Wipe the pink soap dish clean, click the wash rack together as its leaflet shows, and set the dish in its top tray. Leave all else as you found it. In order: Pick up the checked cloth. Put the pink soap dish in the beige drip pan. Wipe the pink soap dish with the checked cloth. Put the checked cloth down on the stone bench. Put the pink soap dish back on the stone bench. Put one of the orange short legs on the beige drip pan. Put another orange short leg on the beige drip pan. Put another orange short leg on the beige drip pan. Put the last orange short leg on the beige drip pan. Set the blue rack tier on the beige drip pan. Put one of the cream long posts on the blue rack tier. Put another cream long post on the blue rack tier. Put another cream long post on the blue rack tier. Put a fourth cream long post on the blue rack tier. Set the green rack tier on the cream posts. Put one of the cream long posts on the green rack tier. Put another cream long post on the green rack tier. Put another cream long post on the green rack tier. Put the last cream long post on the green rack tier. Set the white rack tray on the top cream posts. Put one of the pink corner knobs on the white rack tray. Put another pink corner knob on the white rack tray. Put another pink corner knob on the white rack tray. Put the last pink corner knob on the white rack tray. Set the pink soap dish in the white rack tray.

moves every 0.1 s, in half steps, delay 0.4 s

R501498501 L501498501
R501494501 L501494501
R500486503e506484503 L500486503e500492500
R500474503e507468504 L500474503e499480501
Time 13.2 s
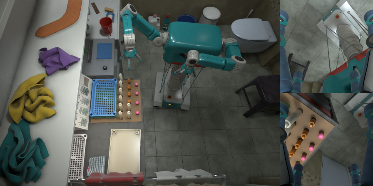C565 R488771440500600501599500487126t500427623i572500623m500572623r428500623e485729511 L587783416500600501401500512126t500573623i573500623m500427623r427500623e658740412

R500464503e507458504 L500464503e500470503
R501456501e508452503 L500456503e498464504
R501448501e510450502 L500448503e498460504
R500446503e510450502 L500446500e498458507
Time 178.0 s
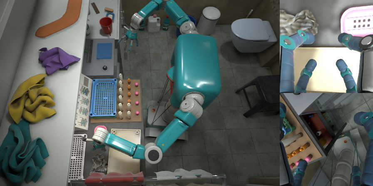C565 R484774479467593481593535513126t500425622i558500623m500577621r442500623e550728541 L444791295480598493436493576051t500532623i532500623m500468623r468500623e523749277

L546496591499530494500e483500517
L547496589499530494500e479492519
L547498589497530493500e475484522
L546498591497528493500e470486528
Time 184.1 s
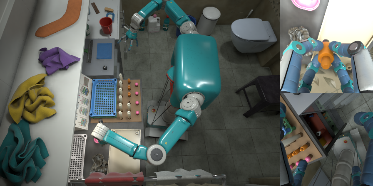C565 R484774479467593481592536513126t500425622i558500623m500577621r442500623e550728541 L456778295500600500546500589016t500514623i515500623m500485623r486500622e524728272

L515570420i489502495r509502495
L514570422i489502495r509502496
L514570422i489502495r509502496
L512558435i488502494m500511495r510502495
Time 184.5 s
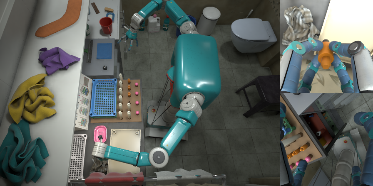C565 R484774479467593481592536513126t500425622i558500623m500577621r442500623e550728541 L456791276500600500546500589017t500514623i516500623m500484623r485500623e528732269

L508542450t500490495i488502494m500512494r511502495
L505522472i487502493r512502494
Li487502493r512502494
Li487502494r512502495
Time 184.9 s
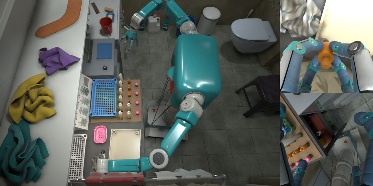C565 R484774479467593481592536513126t500425622i558500623m500577621r442500623e550728541 L459807258500600500547500589017t500514623i516500623m500484623r485500623e529739269

Li487502494r512502495
Li487502494r512502495
L502498501502500501500t500489494i487502493r512502494
L501500498i487502493r512502494
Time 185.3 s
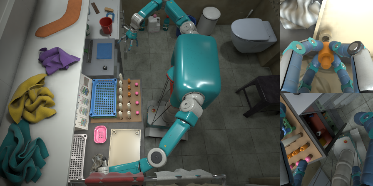C565 R484774479467593481593536513126t500425622i558500623m500577621r442500623e550728541 L460813251500600499547500588017t500514623i515500623m500484622r485500622e528742271

L501504498t500491496i489502495m500510496r509502496
L500510500i489502495r509502495
L501518498i489502495r509502495
L501522498t500491495i489502495m500510495r509502495
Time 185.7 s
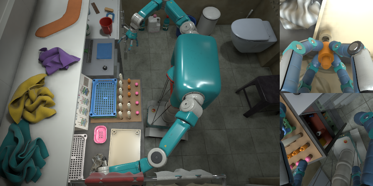C565 R484774479467593481593536513126t500425622i558500623m500577621r442500623e550728541 L460813251500600500547500588016t500514623i516500623m500484622r485500623e528742270

L501520498i489502495r509502496
L502520501i489502495r509502496
L502520501i489502495r509502496
L501518498t500490495i488502494m500511495r511502495
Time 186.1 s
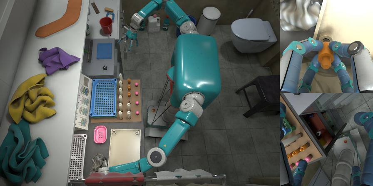C565 R484774479467593481592536513126t500425622i558500623m500577621r442500623e550728541 L460816251500600500547500588017t500514623i516500623m500484623r485500623e528744271

L501522498501500498500t500489495i486502493m500513494r512502494
L501522498t500488494i485502492m500515493r514502493
Li484500492r515500492
L501514498
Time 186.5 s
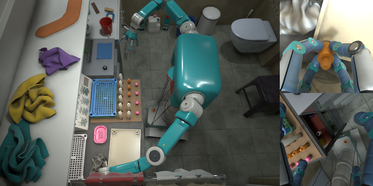C565 R484774479467593481592536513126t500425622i558500623m500577621r442500623e550728541 L460819251500600500547500588016t500514623i516500623m500484622r485500623e526746273

L501504498
L502500497
hold
hold
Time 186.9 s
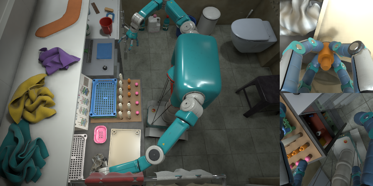C565 R484774479467593481592536513126t500425622i558500623m500577621r442500623e550728541 L460820251500600500546500589016t500514623i515500622m500485622r486500622e526747274

L501498498t500491496i488500494m500511495r511500495
L501496498t500497498i496500498m500504498r504500498
Lt500501500i501500500m500499500r499500500
L503496500t500502500i502500500m500498500r498500500
Lt500503500i503500500m500497500r497500500
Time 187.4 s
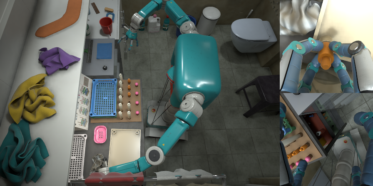C565 R484774479467593481592536513126t500425622i558500623m500577621r442500623e550728541 L460819251500600500547500588016t500514623i515500623m500485622r486500622e526746273

L501496498t500504500i504500500m500496500r496500500
Lt500512500i512500500m500488500r488500500
Lt500513500i512500500m500487500r487500500
Li510500500m500490501r489500501
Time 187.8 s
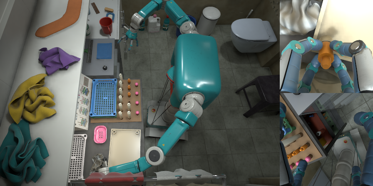C565 R484774479467593481593536513126t500425622i558500623m500577621r442500623e550728541 L460819251500600500547500588020t500516623i517500623m500483623r484500623e526746273

hold
hold
Lm500499500
Lm500499500r499500500
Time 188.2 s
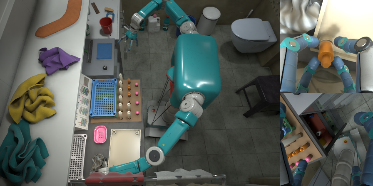C565 R484774479467593481592536513126t500425622i558500623m500577621r442500623e550728541 L460819251500600500546500589035t500524623i524500623m500476622r477500622e526746273

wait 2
L500468503
L500438510
L496428537500502500500
L493434569500504500500
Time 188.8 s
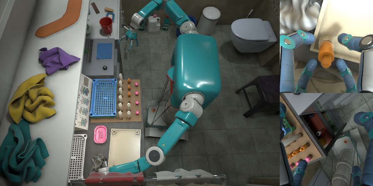C565 R484774479467593481593536513126t500425622i558500623m500577621r442500623e550728541 L460819251500600500547500589049t500531623i532500623m500469623r469500623e526746273

L490440588500504500500
L489446592500504500500
L488448594500504500500
L489448592500504500500
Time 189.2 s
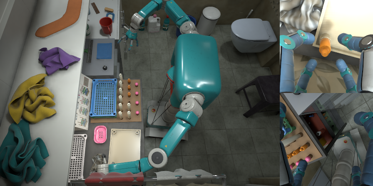C565 R484774479467593482592536513126t500425622i558500623m500577621r442500623e550728541 L459807256500600500547500588049t500531623i532500623m500468623r468500623e529741270

L488450594503506500500
L491452596503506500500
L501460599500504500500
L512470601500504500500
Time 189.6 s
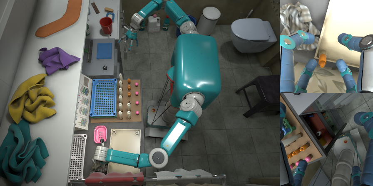C565 R484774479467593482593536513126t500425622i558500623m500577621r442500623e550728541 L456796277500600500550500587049t500531623i532500623m500468623r468500623e528735269

L524484602500506500500
L532492601500506500500
L536498601500506500500
L536498601500506500500
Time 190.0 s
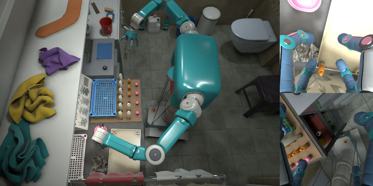C565 R484774479467593481593535513126t500425622i558500623m500577621r442500623e550728541 L455788295500600500553500585049t500531623i532500623m500468623r468500623e524733273

L535498600501506498500
L535496600501506498500
L536496601500506500500
L536498601500504500500
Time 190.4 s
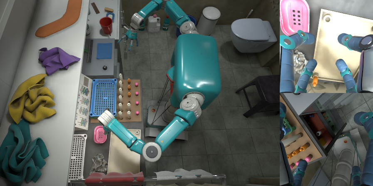C565 R484774479467593482593536513126t500425622i558500623m500577621r442500623e550728541 L461786321500600500557500582049t500531623i532500623m500468623r468500623e520733276

L538498602500504500500
L536498601500506500500
L535498600502506501500
L536498601502506501500
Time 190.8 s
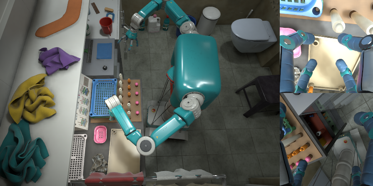C565 R484774479467593482593536513126t500425622i558500623m500577621r442500623e550728541 L469786343500600500561500580049t500531623i532500623m500468623r468500623e513736284

L536496601500506500500
L535500600500506500500
L533512596500504500500
L532532586500504500500
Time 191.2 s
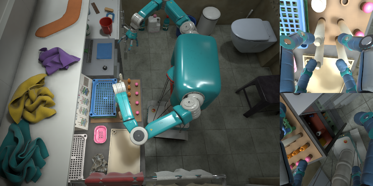C565 R484774479467593482593536513126t500425622i558500623m500577621r442500623e550728541 L475786363500600500563500577049t500531623i532500623m500468623r468500623e505739297

L523564558
L510586527503502500500
L504584508
L502564501
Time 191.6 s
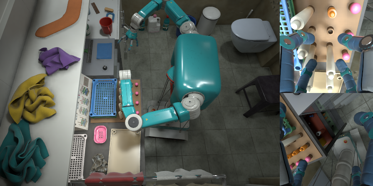C565 R484774479467593482593536513126t500425622i558500623m500577621r442500623e550728541 L483788387500600500567500575049t500531623i532500623m500468623r468500623e499741315

L502532501
hold
L501498498
L501498498
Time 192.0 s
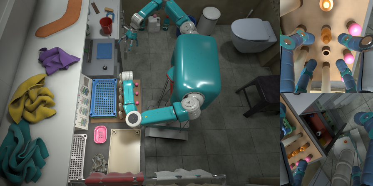C565 R484774479467593482593535513126t500425622i558500623m500577621r442500623e550728541 L486806393500600500568499574049t500531623i532500623m500468623r468500623e499749322

hold
hold
L501512498t500492500i492500500m500509500r509500500
L502528497t500488500i488500500m500512500r513500500
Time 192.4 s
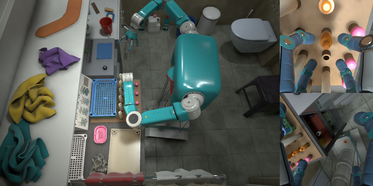C565 R484774479467593481592536513126t500425622i558500623m500577621r442500623e550728541 L486808393500600501568499574049t500531623i532500623m500468623r468500623e500752322

L504540498t500488500i488500500m500513500r513500500
L503542500t500488500i488500500m500513500r513500500
L500528500t500495500i495500500m500506500r506500500
L500512500t500495500i494500500m500506499r506500499
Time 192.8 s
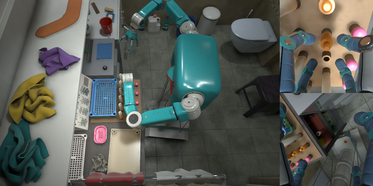C565 R484774479467593481592536513126t500425622i558500623m500577621r442500623e550728541 L486811393500600501568499574042t500527623i529500623m500472624r472500624e500752322

L501504498t500497499i496500498m500505498r505500498
Lt500493496i490500495m500510495r510500495
Lt500489494i485500492m500515492r515500492
Lr514500493
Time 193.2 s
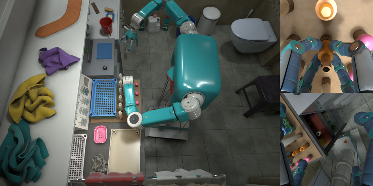C565 R484774479467593481593536513126t500425622i558500623m500577621r442500623e550728541 L486818393500600501568499574019t500516624i518500624m500483624r484500624e502756322

Lt500492496i489500495m500511495r510500495
hold
hold
L501466498
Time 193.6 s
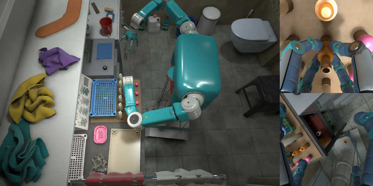C565 R484774479467593481593536513126t500425622i558500623m500577621r442500623e550728541 L486819393500600501568499574017t500515623i517500623m500485623r486500623e502757322

L501434498
L503408500
L504394501e486454500
L503390500e487452501
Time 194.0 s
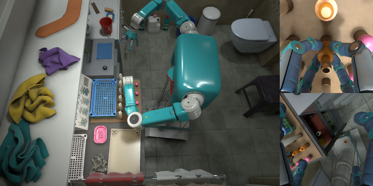C565 R484774479467593481593536513126t500425622i558500623m500577621r442500623e550728541 L486818393500600501568499574017t500515623i517500623m500485623r486500623e502757322

L501392496t500491495i487501493m501513493r511501494
L495398479t500492496i488501494m501512494r510501495
L489412460497500500500i488501494r510501495e497432466
L479440432r510501495e507444441
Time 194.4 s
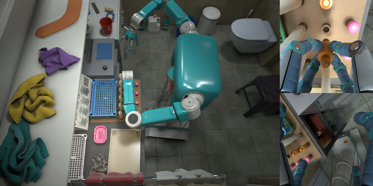C565 R484774479467593481593535513126t500425622i558500623m500577621r442500623e550728541 L486798393500600501568499574017t500515623i517500623m500485623r486500623e499748321

L471474409r510501495e519470421
L469492398e527488416
L468496397e532494420
L466496398
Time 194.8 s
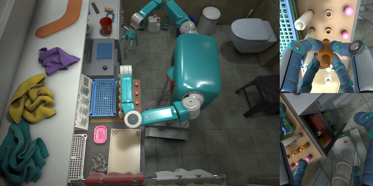C565 R484774479467593481592536513126t500425622i558500623m500577621r442500623e550728541 L483777386499600500568500574017t500515623i517500623m500485623r486500623e497735318

L468500399
L468506399i488501495m501511495r509501496
L468518399
L472542414
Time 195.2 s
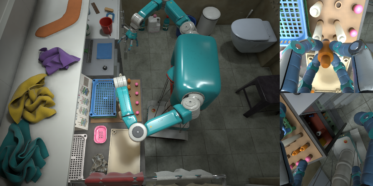C565 R484774479467593481593535513126t500425622i558500623m500577621r442500623e550728541 L476776364500600500568500574017t500515623i517500623m500485623r486500623e503730300

L476564427i488501494m501511494r510501495
L479580436i488501494m501511494r510501495
L481586443i488501494m501511494r509501495
L482588446i488501495m501511495r509501496
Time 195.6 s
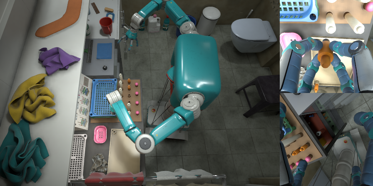C565 R484774479467593481592536513126t500425622i558500623m500577621r442500623e550728541 L469779342500600500568500574017t500515623i517500623m500485623r486500623e511730286

L484584450i488501495m501511495r509501496
L487572456i488501494m501511495r509501496
L490554466i488501494m501511495r510501496
L495528482i488501494m501511495r510501496
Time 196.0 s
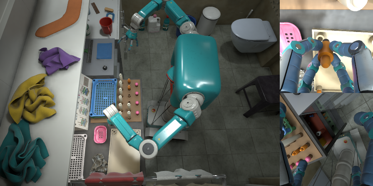C565 R484774479467593481593536513126t500425622i558500623m500577621r442500623e550728541 L464798328500600500568500574017t500515623i516500623m500485623r486500623e517736280

Li489501494m501511495r510501495
Li488501494m501511495r510501495
Li488501494m501511495r510501495
Li488501495m501511495r509502496
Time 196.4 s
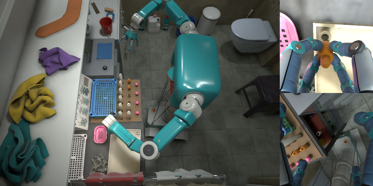C565 R484774479467593481593536513126t500425622i558500623m500577621r442500623e550728541 L462812320500600499568500574017t500515623i516500623m500485623r486500623e519743279

L500502503i488501495m501511495r509502496
L499506504503500500500i488502495m501511495r509502496
L499514504i488502494m501511495r509502496
L500520500i488502494m501511495r509502496
L503522500i488502494m501511495r509502496
L502520501i488502494m501511495r509502496
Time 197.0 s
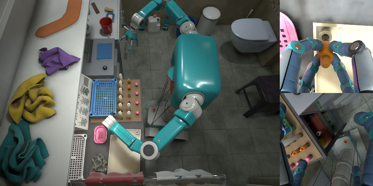C565 R484774479467593481593536513126t500425622i558500623m500577621r442500623e550728541 L461813319500600499568501574017t500515623i517500623m500485623r486500623e519744279

L502520501i488502494m501511495r509502495
L501518498i488502494m501511495r509502496
L501518498t500490495i487502494m501513494r511502495
L501520498i486502493m501514493r512502494
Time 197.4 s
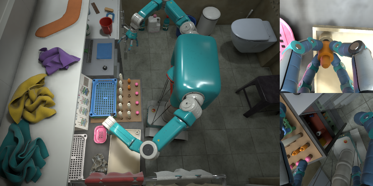C565 R484774479467593481593536513126t500425622i558500623m500577621r442500623e550728541 L461817320500600501568500574017t500515623i516500623m500485623r486500623e519746280

Lt500489494i484502492m502516492r514502493
Lt500489495r516500492
L501508498m500516492
L501500498
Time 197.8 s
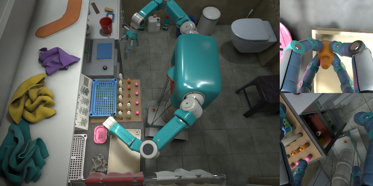C565 R484774479467593481592536513126t500425622i558500623m500577621r442500623e550728541 L461820320499600501568500574016t500515622i516500622m500485623r486500623e519747280

L501500498
L501500498
hold
hold
L501498498t500492496i488500494m500512494r512500494
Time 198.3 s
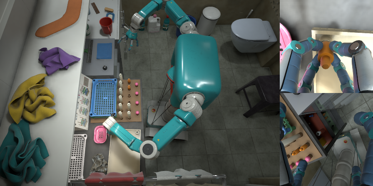C565 R484774479467593481592536513126t500425622i558500623m500577621r442500623e550728541 L461820320500600501568500573016t500515623i516500622m500485622r486500622e519747280

L501494498t500497498i496500498m500504498r504500498
Lt500501500i501500500m500499500r499500500
Lt500502500i502500500m500498500r498500500
Lt500503500i503500500m500497500r497500500
Lt500504500i503500500m500496500r496500500
Lt500511500i511500500m500488500r487500500
Lt500512500i511500500m500487500r486500500
Lt500510500i509500500r488500500
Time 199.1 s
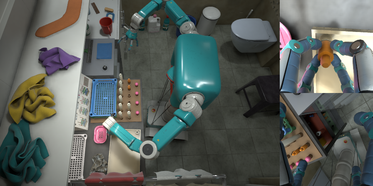C565 R484774479467593481592536513126t500425622i558500623m500577621r442500623e550728541 L461819320500600501568500574021t500517623i519500623m500483623r484500623e519747280

Li505500500m500494500
hold
L502492501
L503468500
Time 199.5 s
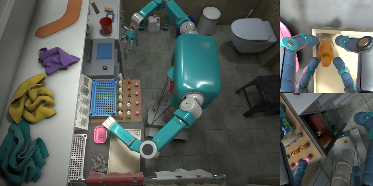C565 R484774479467593481592536513126t500425622i558500623m500577621r442500623e550728541 L461819320500600501568500574043t500529623i528500623m500473623r473500623e519747280

L503440500
L503416500
L503402500
L504396505
